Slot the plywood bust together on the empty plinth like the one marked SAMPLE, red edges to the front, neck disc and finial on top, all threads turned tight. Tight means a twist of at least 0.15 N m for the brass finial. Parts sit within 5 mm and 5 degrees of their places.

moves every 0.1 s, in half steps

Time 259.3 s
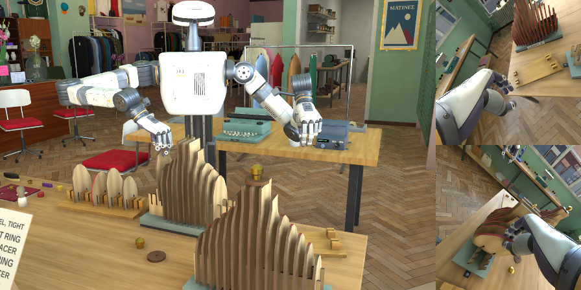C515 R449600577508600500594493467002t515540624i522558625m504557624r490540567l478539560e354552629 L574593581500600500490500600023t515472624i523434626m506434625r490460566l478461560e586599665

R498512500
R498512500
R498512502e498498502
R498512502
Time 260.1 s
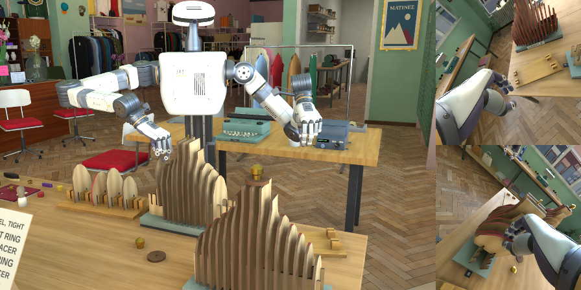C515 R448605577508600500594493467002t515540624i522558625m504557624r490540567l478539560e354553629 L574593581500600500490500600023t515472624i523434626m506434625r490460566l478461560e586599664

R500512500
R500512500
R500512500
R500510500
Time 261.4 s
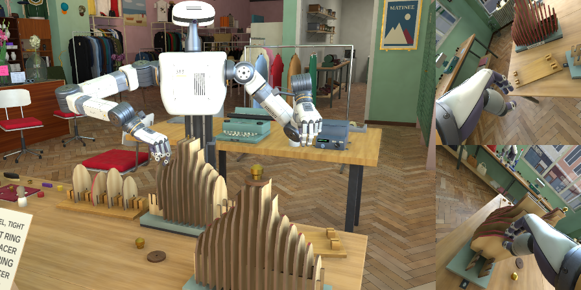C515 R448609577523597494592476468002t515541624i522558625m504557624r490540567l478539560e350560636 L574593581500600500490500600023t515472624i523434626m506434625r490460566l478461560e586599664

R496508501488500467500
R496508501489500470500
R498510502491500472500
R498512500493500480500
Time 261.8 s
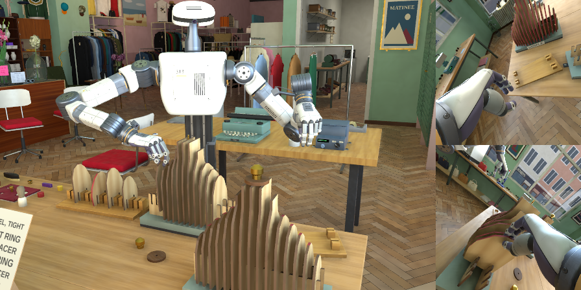C515 R448610577543589487584455471002t515541624i522559626m504558625r490540567l478539560e348569644 L574593581500600500490500600023t515472624i523434626m506434625r490460566l478461560e586599664

R500512500496500489500
R500512498
R502512500
R502512500500500498500
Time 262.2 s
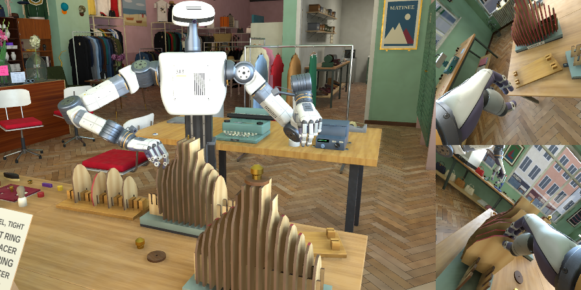C515 R448613577547587486582451472003t515541624i522559626m504558625r490540567l478539560e348573646 L574593581500600500490500600023t515472624i523434626m506434625r490460566l478461560e586599664

R500512500t500505498
R500514500i500496499m500496498e502502500
R500514500
R500512500
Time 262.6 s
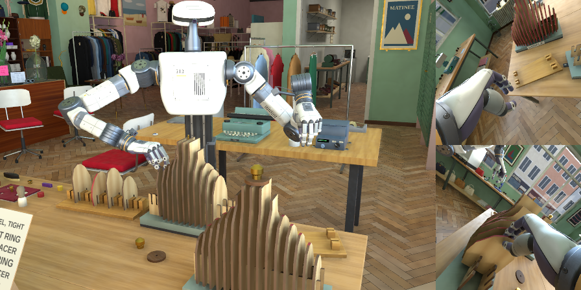C515 R448615577548587486582450472003t515541624i522559626m503558625r490540567l478539560e349574646 L574593581500600500490500600023t515472624i523434626m506434625r490460566l478461560e586599665

R500512500
hold
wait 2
Rt500504499i500497499m500497499
R498498502t500501500i500499500m500499500
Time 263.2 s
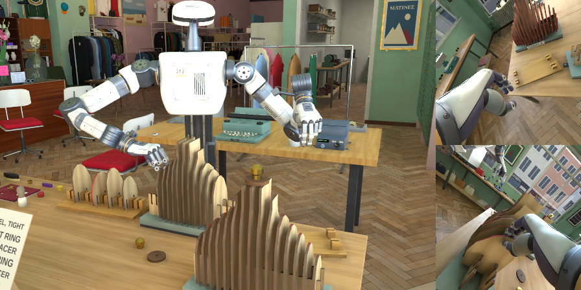C515 R448617577548587486582450472003t515541624i522560626m503558625r490540567l478539560e349574646 L574593581500600500490500600023t515472624i523434626m506434625r490460566l478461560e586599665

R498490502t500499500i500501500m500501500
R498478502t500497500i500502500m500502500
R498460502
R498450502
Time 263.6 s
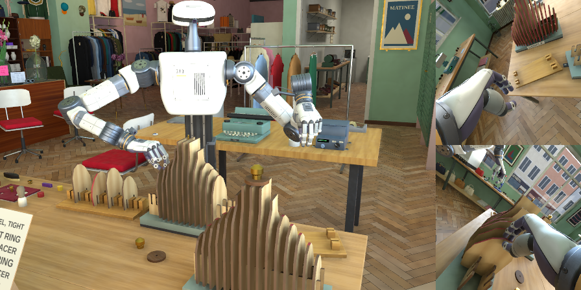C515 R448613577548587486582450472008t515539624i522562626m503560625r490540567l478539560e348572647 L574593581500600500490500600023t515472624i523434626m506434625r490460566l478461560e586599665

R496442501t500498500
R491442504500500502500t500497500i501499499m502499499
R479450512501500504500t500497501m502499500
R465466522i501498499m502500500
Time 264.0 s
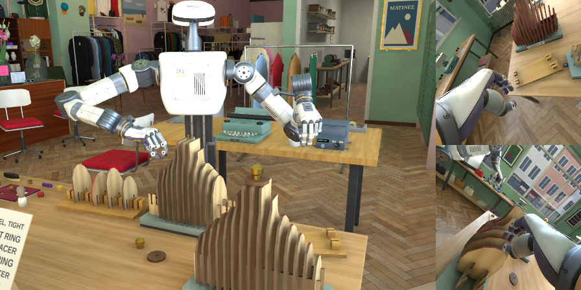C515 R446602578547587486582451472010t515536624i523561625m505560625r490540567l478539560e345566647 L574593581500600500490500600023t515472624i523434626m506434625r490460566l478461560e586599665

R447490535503500507500t500498500e468470543
R433510544504500509500t500499500m501500500e463468556
R421524551506500513500t500499500
R417528554505500517500
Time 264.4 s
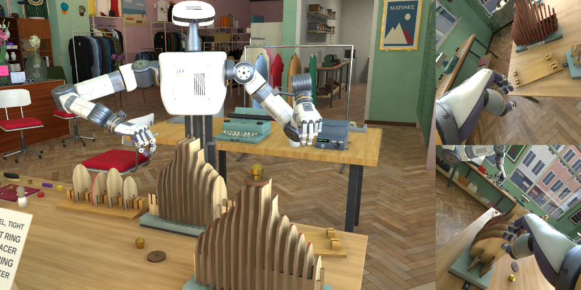C515 R433602586541590488585457470011t515534624i523560625m506560625r490540567l478539560e338560658 L574593581500600500490500600023t515472624i523434626m506434625r490460566l478461560e586599664

R421526551506500521500
R428524546508500524500
R438518539507500526500
R445512535509498528500
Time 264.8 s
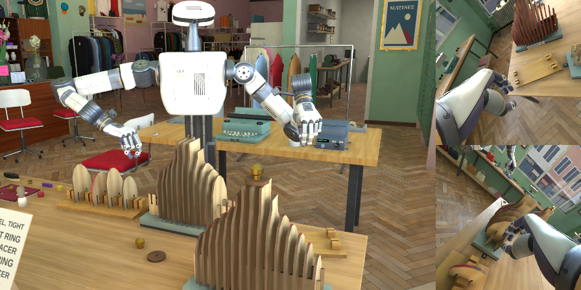C515 R417607596527596491591472468011t515534624i523560625m506560625r490540567l478539560e333553669 L574593581500600500490500600023t515472624i523434626m506434625r490460566l478461560e586599664

R442506536509498528500
R435504541509500528500
R429502544508500524500
R429504544506500521500
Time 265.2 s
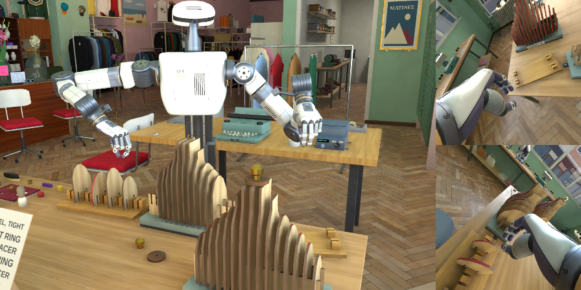C515 R404608604508600497594491468011t515534624i523560625m506560625r490540567l478539560e331547677 L574593581500600500490500600023t515472624i523434626m506434625r490460566l478461560e586599664

R442512536505500515500
R459520525504500511500
R477524514
R489522506
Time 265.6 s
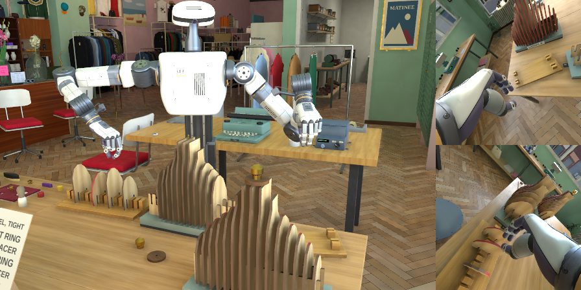C515 R394612610500600500595500468011t515534624i523560625m506560625r490540567l478539560e331544683 L574593581500600500490500600023t515472624i523434626m506434625r490460566l478461560e586599664

R496514501
hold
R500500500
hold
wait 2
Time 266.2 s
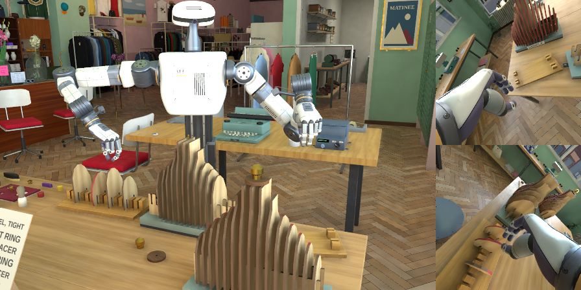C515 R394613610500600500595500468011t515534624i523560625m506560625r490540567l478539560e331544683 L574593581500600500490500600023t515472624i523434626m506434625r490460566l478461560e586599664

R500518498t500497500i500503500m500503500
R502538498
R502548500
R500546500
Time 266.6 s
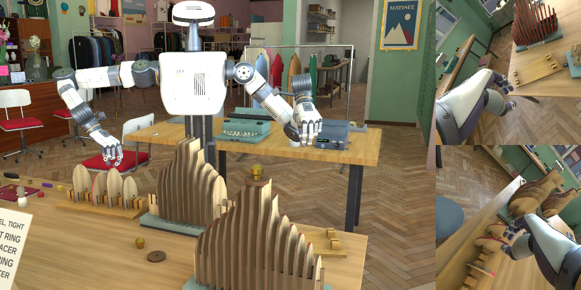C515 R394620610500600500595500468017t515531624i523563625m506563625r490540567l478539560e331546682 L574593581500600500490500600023t515472624i523434626m506434625r490460566l478461560e586599664

R500540500
R500536500
R500522500
hold
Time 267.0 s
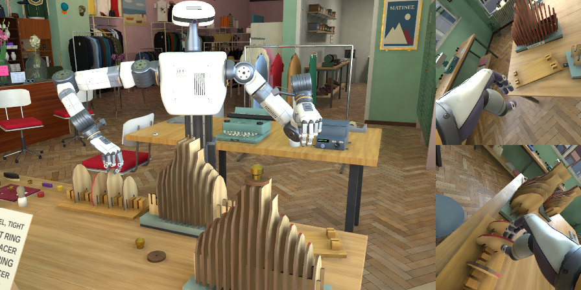C515 R394626610500600500595500468017t515531624i523563625m506563625r490540567l478539560e331548680 L574593581500600500490500600023t515472624i523434626m506434625r490460566l478461560e586599664

R500500500500500502500
hold
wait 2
Rt500503500i499498500m499497499
hold
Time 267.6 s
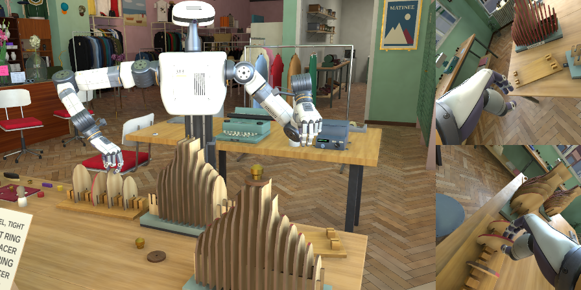C515 R394626610499600500595501468016t515531624i523563625m506562625r490540567l478539560e331548680 L574593581500600500490500600023t515472624i523434626m506434625r490460566l478461560e586599664

Rt500503500i499498500m499497500
Rt500504500i499498500m499498500
Rt501504500i499498500m499497500
Rt501505500m499497499
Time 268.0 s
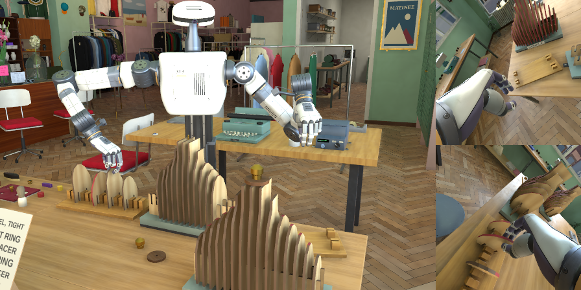C515 R394626610499600500595501468009t515536624i522560625m504559625r490540567l478539560e331548680 L574593581500600500490500600023t515472624i523434626m506434625r490460566l478461560e586599664

Rt501506499i500498500m500497499
Rt501506499i500498500m500497499
Rt501508498i500497500m500497499
Rt500508498i499497499m500496499
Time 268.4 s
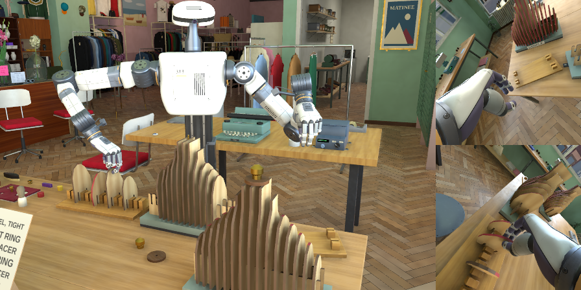C515 R394626610499600500595501468002t516540624i521558625m504557624r490540567l478539560e331548680 L574593581500600500490500600023t515472624i523434626m506434625r490460566l478461560e586599664

Rt500508497i499496498m500496498
Rt500508497
Rt500508497i500496499
R500496500t500509497
R500492500
R500480500
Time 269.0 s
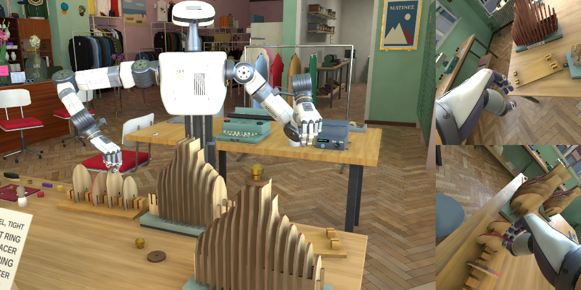C515 R394625610499600500595501468002t515541624i521558625m504557624r490540567l478539560e331548680 L574593581500600500490500600023t515472624i523434626m506434625r490460566l478461560e586599664

R500468500
R498452498
R499438494
R498428489
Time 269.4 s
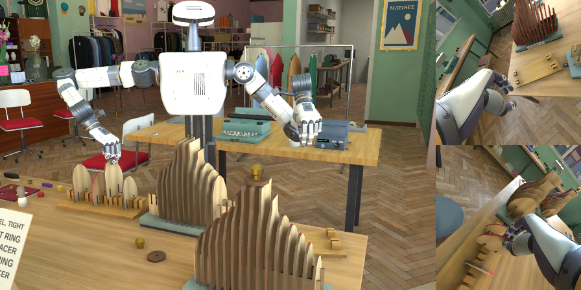C515 R394615609499600500595501468002t515541624i521558625m504557624r490540567l478539560e331545682 L574593581500600500490500600023t515472624i523434626m506434625r490460566l478461560e586599664

R499422484
R502422478
R509424475
R519428475
